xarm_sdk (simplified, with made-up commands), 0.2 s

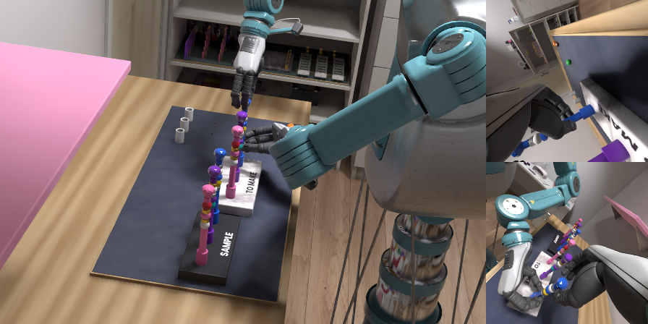R 420 -104 196, 0 -1 -100, 19 98 -1, 32, tips 15 23 124, 21 70 126, 4 71 125. L 416 -104 82, 93 0 -37, 0 100 -1, 5, tips 13 -38 124, 20 -58 125, 6 -57 126. Base. Camera 305 1497 939, 6 -87 -49, -99 -12 10
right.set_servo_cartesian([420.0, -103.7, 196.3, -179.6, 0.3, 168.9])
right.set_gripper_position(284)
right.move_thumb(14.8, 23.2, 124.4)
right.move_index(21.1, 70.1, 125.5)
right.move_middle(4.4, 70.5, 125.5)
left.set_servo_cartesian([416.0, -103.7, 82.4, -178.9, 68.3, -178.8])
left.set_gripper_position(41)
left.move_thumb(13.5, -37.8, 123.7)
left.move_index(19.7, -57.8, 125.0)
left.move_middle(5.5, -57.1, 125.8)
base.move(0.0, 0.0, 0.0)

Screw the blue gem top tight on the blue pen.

right.set_servo_cartesian([419.6, -104.8, 196.2, -179.6, 0.3, 185.9])
right.set_gripper_position(285)
right.move_thumb(14.8, 23.4, 124.4)
right.move_index(21.1, 69.8, 125.6)
right.move_middle(4.5, 70.7, 125.4)
left.set_servo_cartesian([415.8, -102.5, 77.6, -180.2, 67.9, -180.1])
left.set_gripper_position(0)
left.move_thumb(16.7, -70.1, 107.5)
left.move_index(19.9, -35.7, 115.0)
left.move_middle(5.3, -43.8, 118.6)
base.move(0.0, 0.1, 0.0)
